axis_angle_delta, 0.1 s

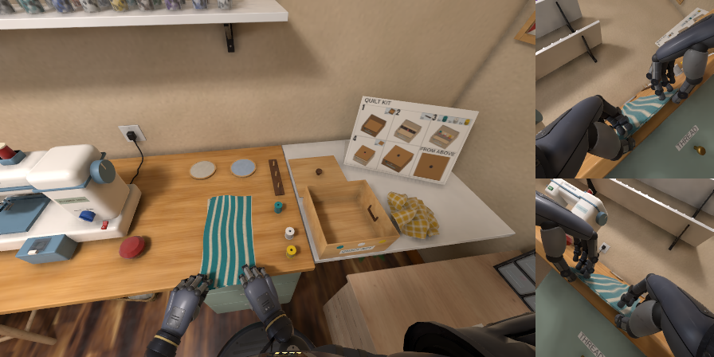R 311 29 6, 64 28 -72, 66 28 69, 17, tips 15 35 124, 21 60 126, 4 72 125, -12 57 122, -28 58 109. L 311 145 8, 64 -28 -72, -65 30 -70, 12, tips 15 -32 125, 21 -59 126, 3 -58 126, -13 -55 123, -28 -55 110. Base. Head -8 48. Camera 128 -11 657, 66 -9 -74, -14 -99 0

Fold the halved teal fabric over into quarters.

right position: 0.0 0.0 -0.1; rotation: -0.73 0.63 0.26 0.1; gripper: 0.2; thumb: 0.0 0.3 0.0; index: 0.0 -0.1 -0.1; middle: 0.0 0.0 0.0; ring: 0.0 -0.5 0.0; little: 0.0 -0.5 0.0
left position: 0.0 0.0 -0.1; rotation: -0.14 0.99 -0.06 0.2; gripper: 0.0; thumb: 0.0 -0.4 -0.1; index: 0.0 0.5 -0.1; middle: 0.1 0.6 -0.1; ring: 0.0 0.7 -0.1; little: 0.0 0.5 0.0
base: 0.0 0.0 0.0
